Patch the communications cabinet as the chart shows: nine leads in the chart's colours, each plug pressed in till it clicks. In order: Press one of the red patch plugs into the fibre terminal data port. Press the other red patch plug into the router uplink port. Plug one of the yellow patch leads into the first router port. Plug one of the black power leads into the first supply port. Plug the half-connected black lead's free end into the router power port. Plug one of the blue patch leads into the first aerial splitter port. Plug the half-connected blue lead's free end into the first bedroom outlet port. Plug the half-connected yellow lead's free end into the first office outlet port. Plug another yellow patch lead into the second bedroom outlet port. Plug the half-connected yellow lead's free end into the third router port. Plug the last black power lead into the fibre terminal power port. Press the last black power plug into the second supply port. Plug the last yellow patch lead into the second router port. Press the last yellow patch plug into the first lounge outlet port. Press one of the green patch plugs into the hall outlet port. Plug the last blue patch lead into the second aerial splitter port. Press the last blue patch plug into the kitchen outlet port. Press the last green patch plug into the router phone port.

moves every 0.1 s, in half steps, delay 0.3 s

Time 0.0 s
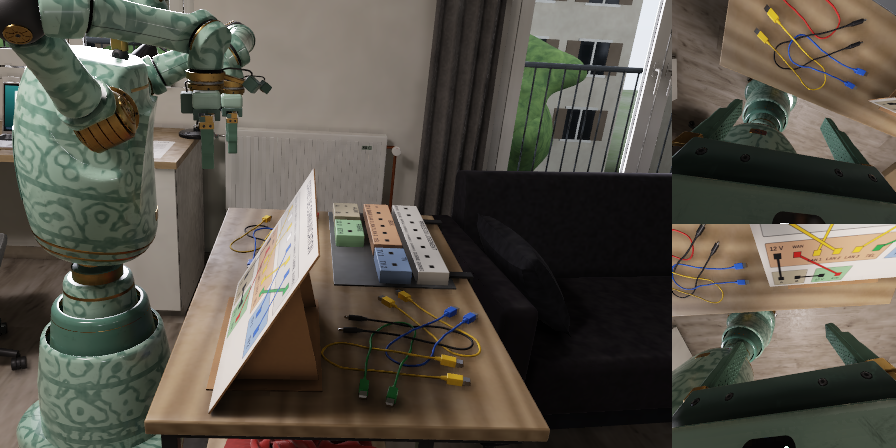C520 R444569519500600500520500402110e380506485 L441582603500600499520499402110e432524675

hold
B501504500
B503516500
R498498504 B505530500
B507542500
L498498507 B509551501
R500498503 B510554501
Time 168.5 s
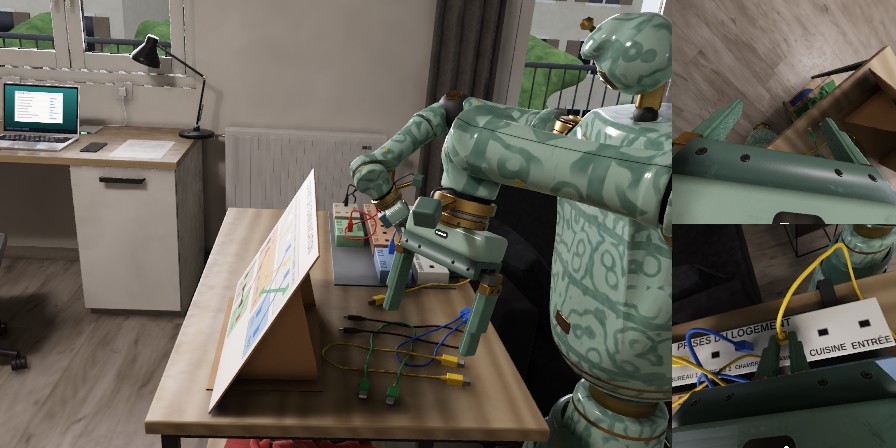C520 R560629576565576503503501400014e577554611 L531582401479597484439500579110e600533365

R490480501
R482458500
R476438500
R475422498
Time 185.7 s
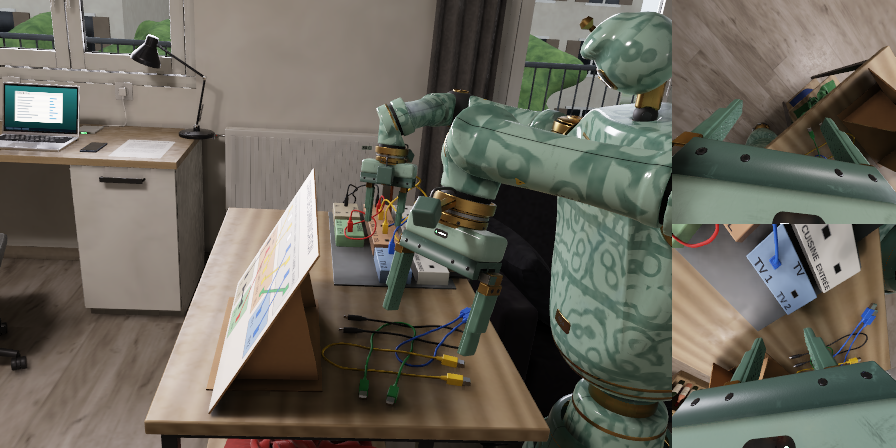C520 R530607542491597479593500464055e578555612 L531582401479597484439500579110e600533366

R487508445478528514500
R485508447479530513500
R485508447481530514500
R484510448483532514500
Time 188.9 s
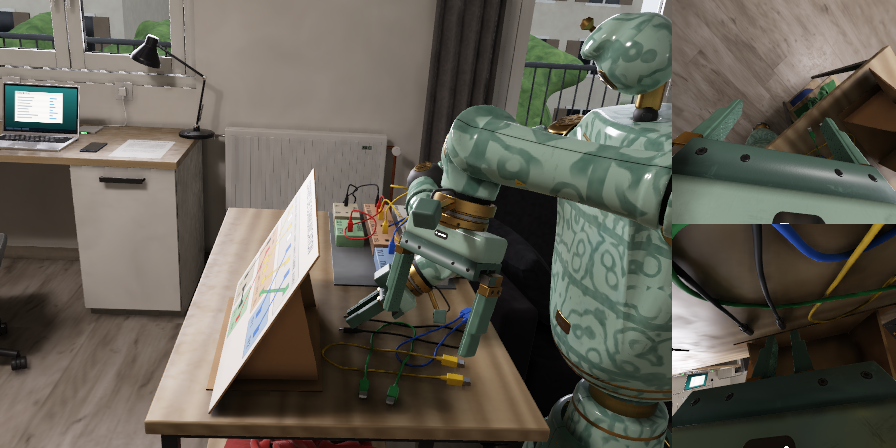C520 R513635489424565505494500400020e556587558 L530582400479597484439500579110e600533366

R501506502
hold
hold
R501504502500500500480
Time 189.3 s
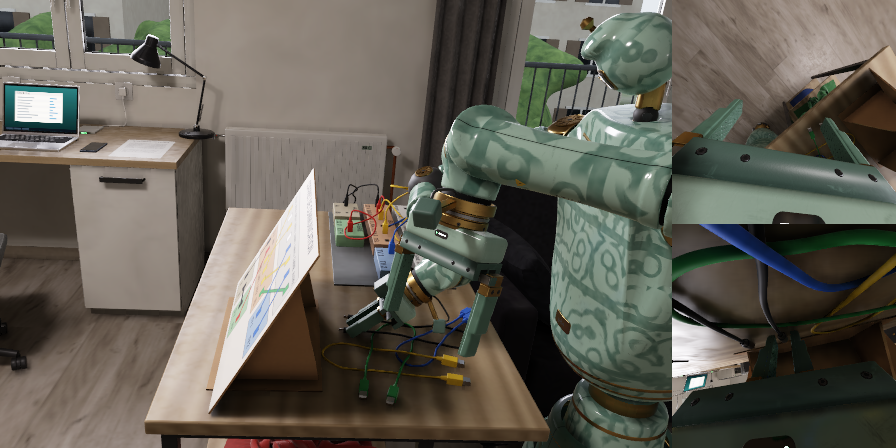C520 R513638489423564504494500400019e557588558 L531582400479597485439500579110e600533366

hold
hold
hold
hold
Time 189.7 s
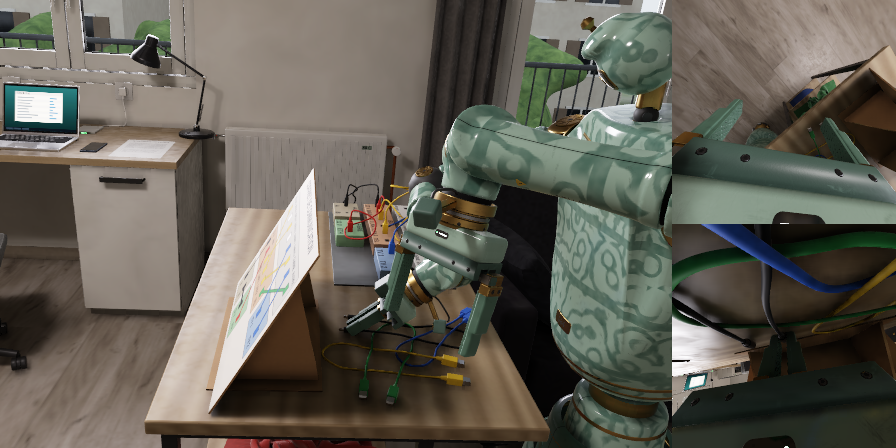C520 R514638489423564505494500400009e557589558 L531582401479597484439500579110e600533366

hold
R503482500499502496500
R504458502499508490500e490476498
R504442505498516483500
R507442505497522476500
R507442505496524474500
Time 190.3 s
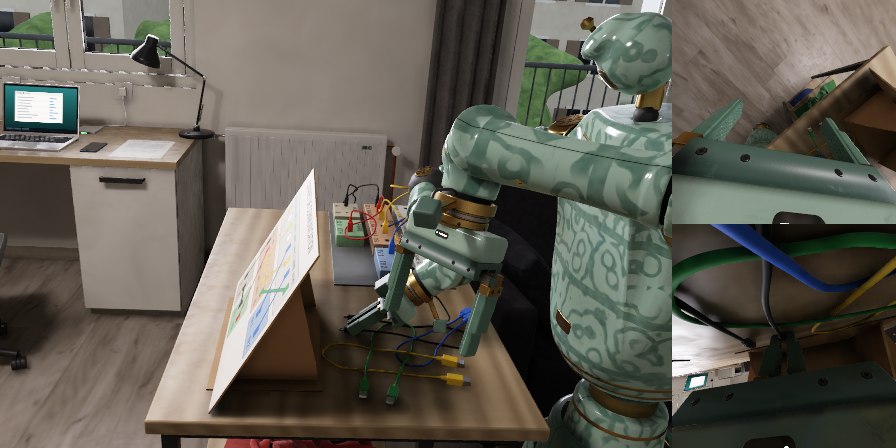C520 R514636489425566505493500400009e556586558 L530583400480597484439500579110e600533365

R507444505495526476500
R508442503495526476500
R508442503493526474500
R510442505492524475500
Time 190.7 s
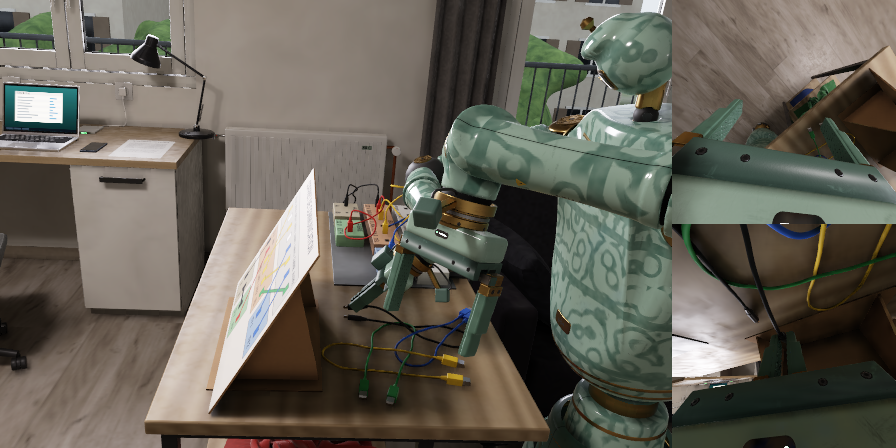C520 R515623490438577514477500403009e553579554 L530582400479597484439500579110e600533366

R511442504490524477500
R511440504489526475500
R511442504487526476500
R510442502486524478500
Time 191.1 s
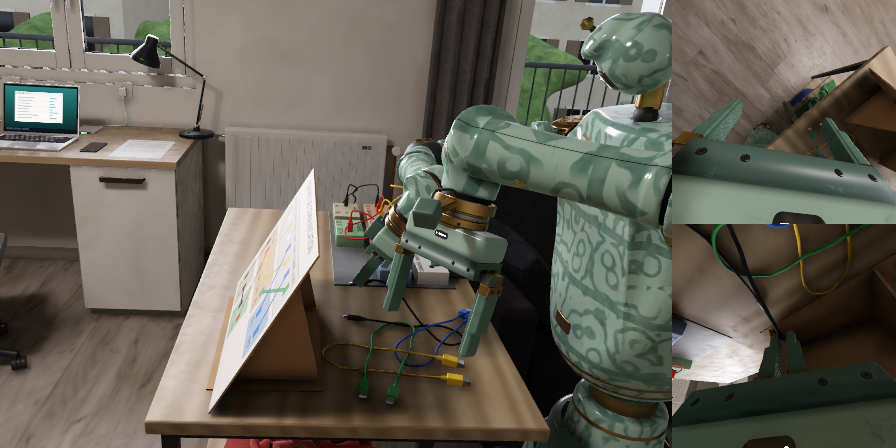C520 R517611491457588519459500409009e551567552 L530582400479597484439500579110e600533366

R508442503486524478500
R510440505484524479500
R511442504484524479500
R511440504483524480500
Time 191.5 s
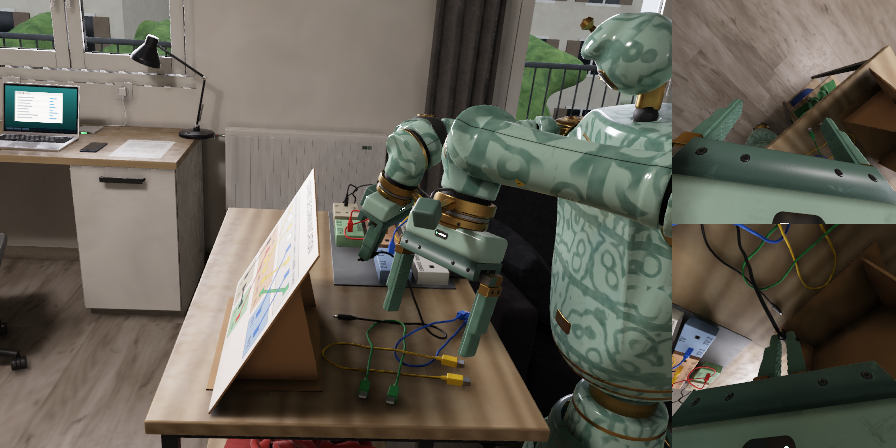C520 R519598492477596517442500419009e550554552 L530582400479597484439500579110e600533366

R510442502481524482500
R510440502480526483500
R510440502480526483500
R510440502481524485500e506478516
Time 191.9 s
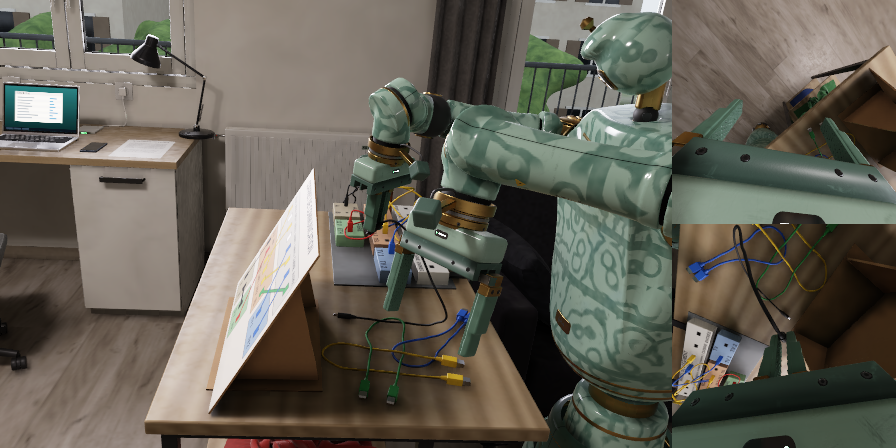C520 R521585492494600507427500431009e552545555 L530582400479597485439500579110e600533366

R508442503480524486500
R508440501478524487500
R508440501478524487500
R507438502477524489500
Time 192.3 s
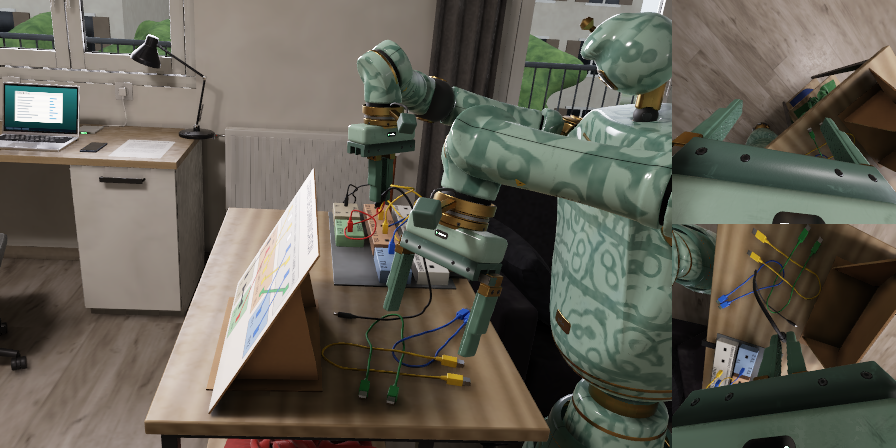C520 R523574493504600493417500445009e553540558 L531582400479597484439500579110e600533366

R506438500475524490500
R506438500475524490500
R504440502475524493500
R506440500476524494500
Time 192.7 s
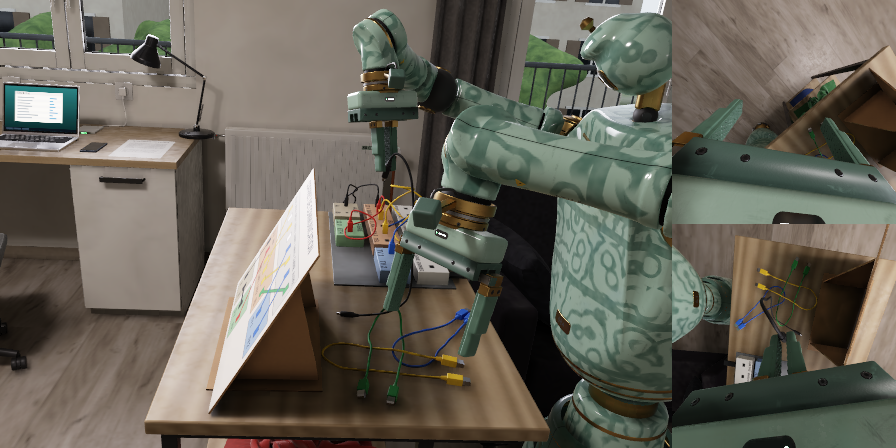C520 R524559493511595472407500464009e555535565 L530582400479597485439500579110e600533365

R504438502476524494500
R504436502475524496500
R504438502475524498500
R503444503479520500500
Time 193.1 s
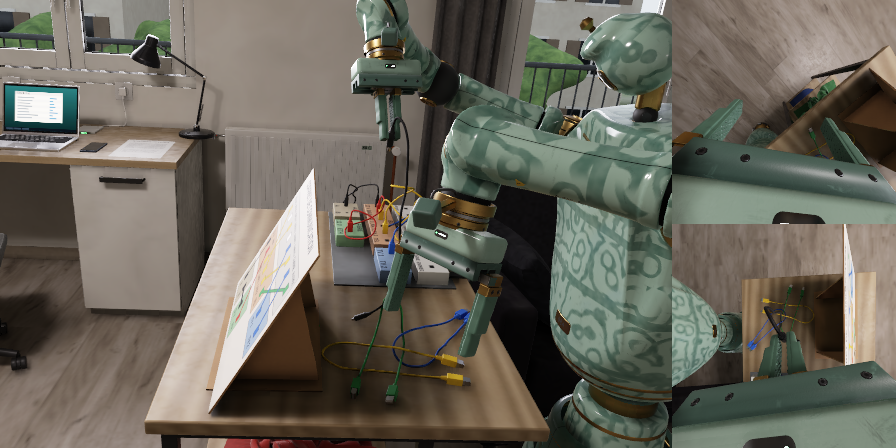C520 R525546493509588453402500482009e557533571 L530582401479597485439500579110e600533365

R503452503483514499500
R503472500492508499500
R501490502
hold
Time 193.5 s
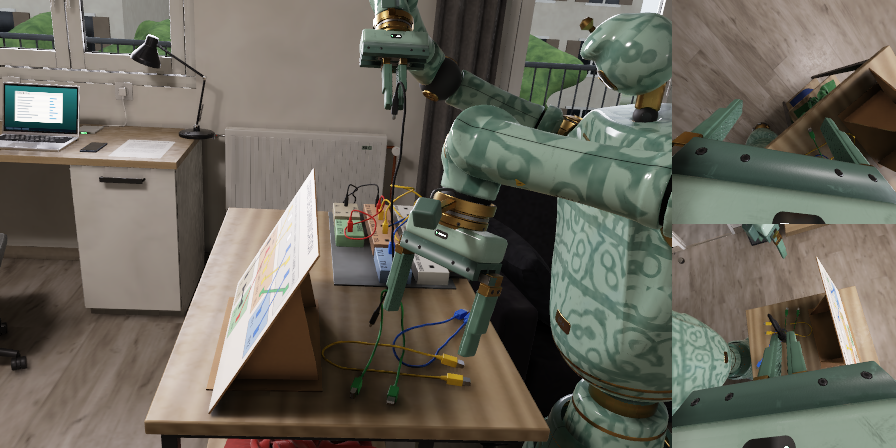C520 R525533493501578438400500499009e559531577 L531582401479597485439500579110e600533366

hold
hold
hold
hold
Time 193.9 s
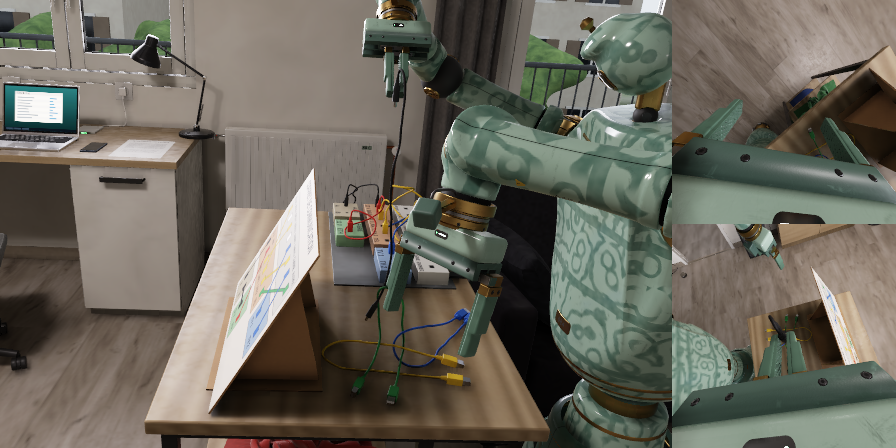C520 R525530493499577436400500501009e560531577 L530582400479597485439500579110e600533366

hold
hold
hold
hold
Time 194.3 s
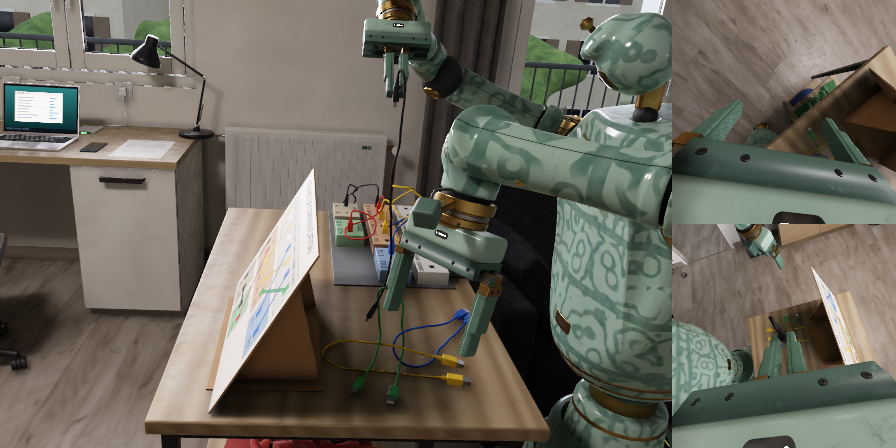C520 R525531493499577436400500501009e560531577 L530582400479597484439500579110e600533366

hold
hold
hold
hold
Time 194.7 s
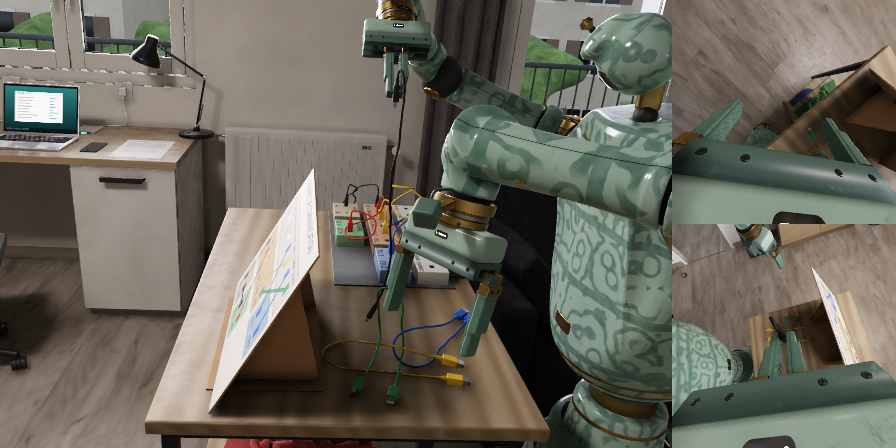C520 R525531493499577436400500501009e560531577 L530582400479597484439500579110e600533366

hold
hold
hold
R501478502500508500500
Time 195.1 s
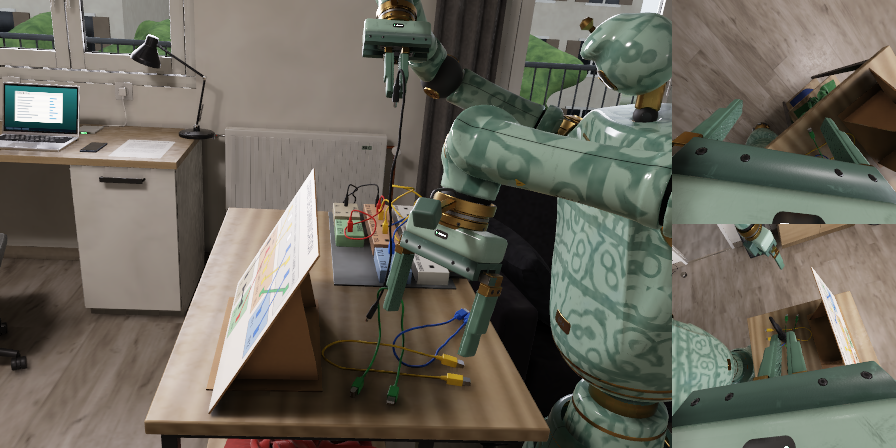C520 R525531493499577436400500501009e560531577 L530582400479597484439500579110e600533366

R501458502500514500500
R501444504500520500500
R501440510500524500500
R498448525500526500500
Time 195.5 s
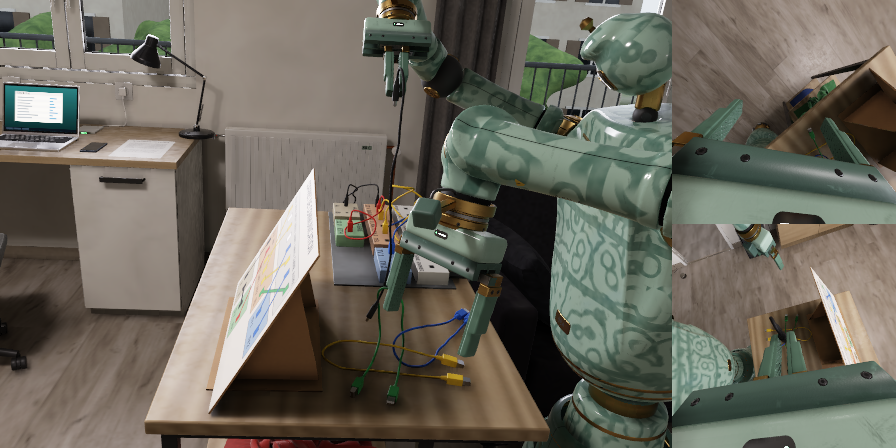C520 R525527494497577436400500505009e561527576 L530583401480597484439500579110e600533366

R497460542500526500500
R495478558498526501500
R494492566500526500500
R496498568500526500500
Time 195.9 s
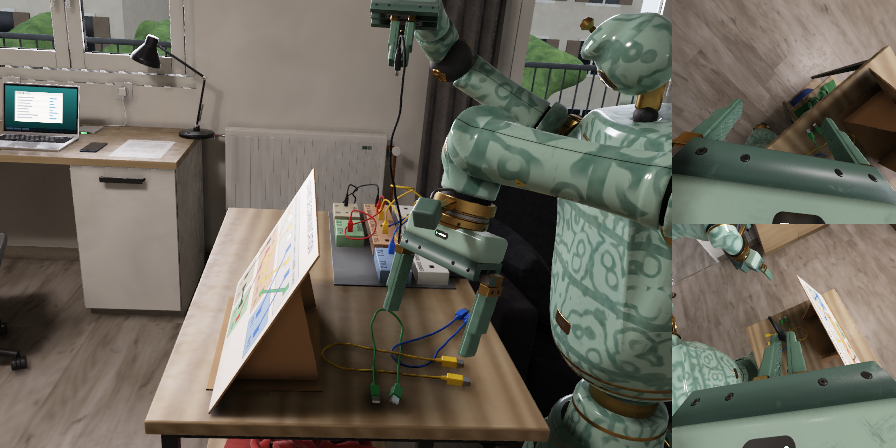C520 R525516498485577438403500523009e566520578 L531583400479597485439500579110e600533366

R494500566500526500500
R494500566502526499500
R494498566502524499500
R496498562500524500500
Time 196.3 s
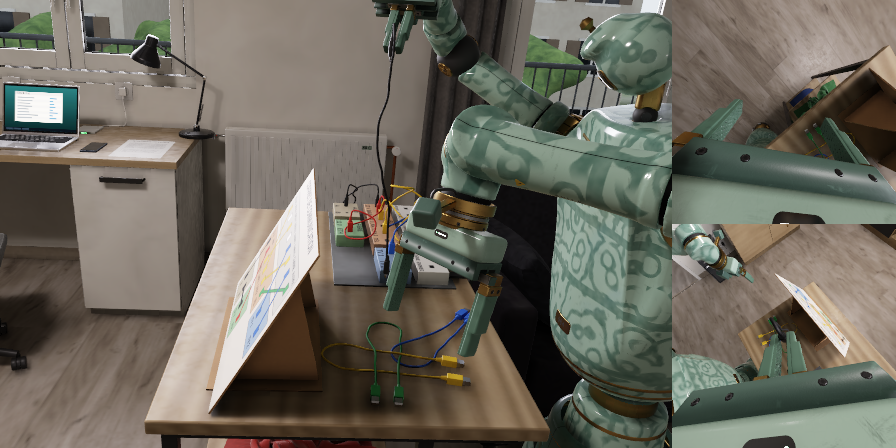C520 R523514512472576441409500543009e571521589 L530582401480597485439500579110e600533365

R496500556500522500500
R497500548502516499500
R496500535502512499500
R500498518
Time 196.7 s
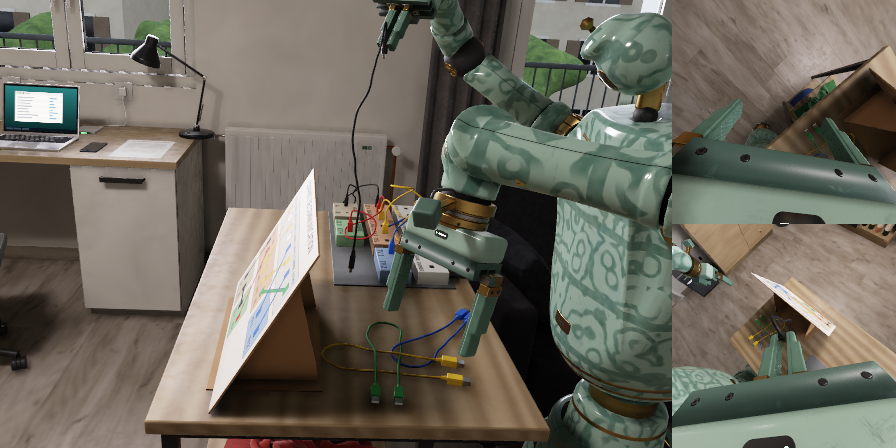C520 R522514526462576448419500559009e577521598 L530582401479597485439500579110e600533365

R501498504501502502500
hold
hold
hold
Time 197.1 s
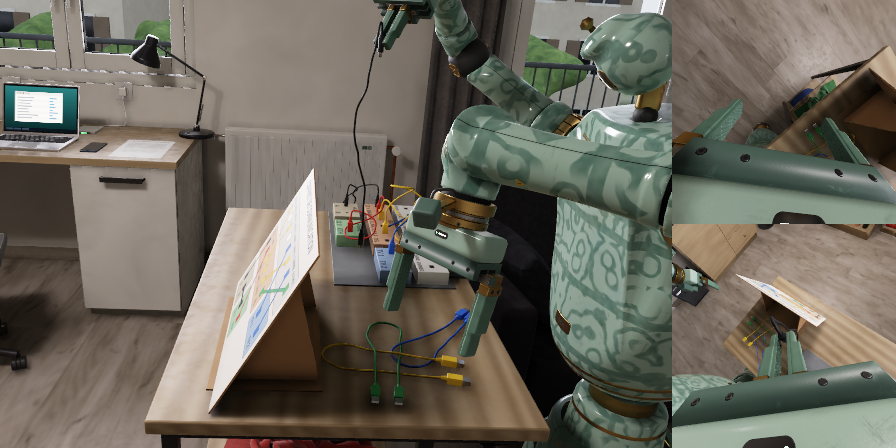C520 R521514533459577451424500565009e579522600 L530582401479597485439500579110e600533365

hold
hold
hold
hold
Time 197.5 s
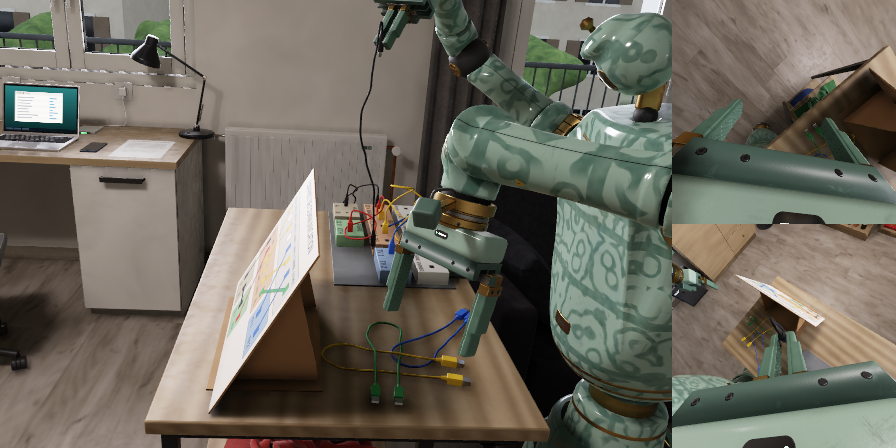C520 R521514533458577451424500565009e579522600 L530582401479597484439500579110e600533366

hold
hold
hold
hold
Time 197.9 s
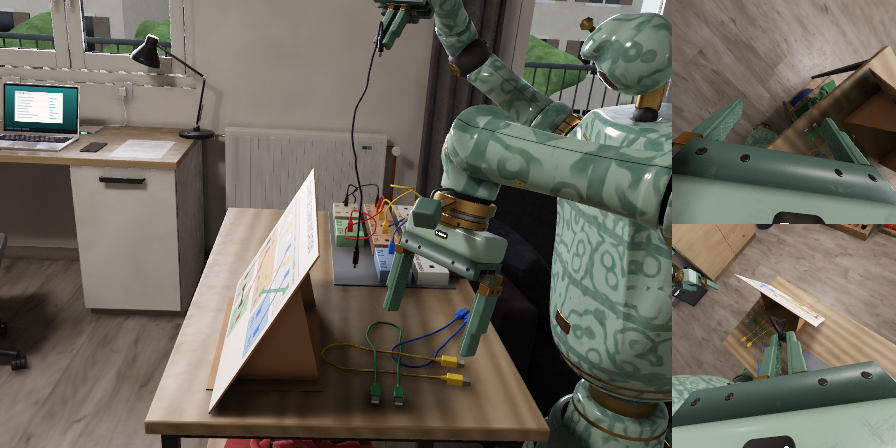C520 R521514533459577451424500565009e579522600 L530582401479597484439500579110e600533366

hold
hold
R501522507500504500500
R501548513500508500500
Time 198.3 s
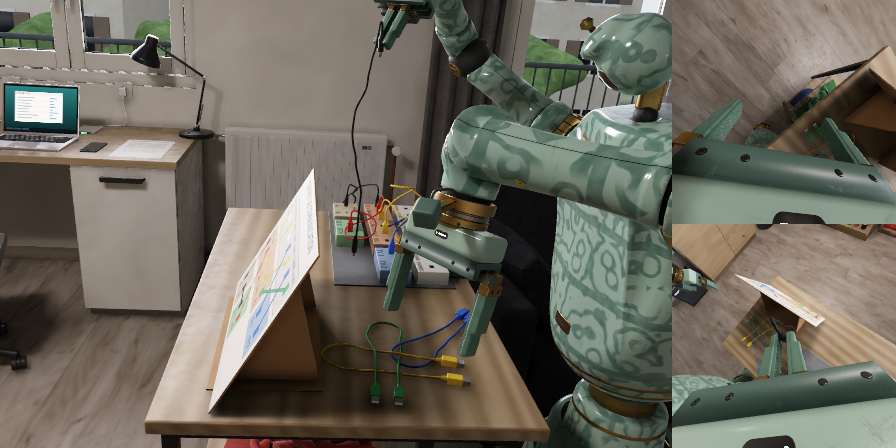C520 R521514533459577451424500565009e579522600 L530582401479597484439500579110e600533366

R500568521499512498500
R498582525499516498500
R498594531500518500500e527548546
R499600535500518500500e531550545
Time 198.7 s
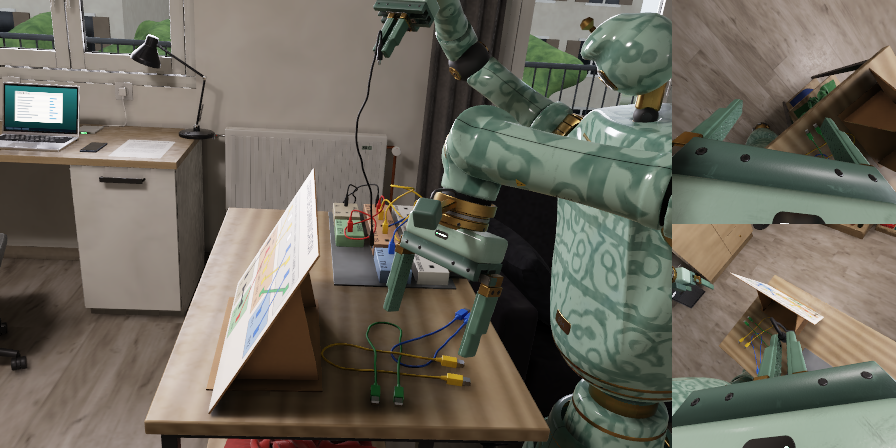C520 R521519534457577453426500567009e579525603 L531582400479597485439500579110e600533365

R499600544500520500500e535552543
R497596551502520499500
R498592558502520499500
R497588564499520498500
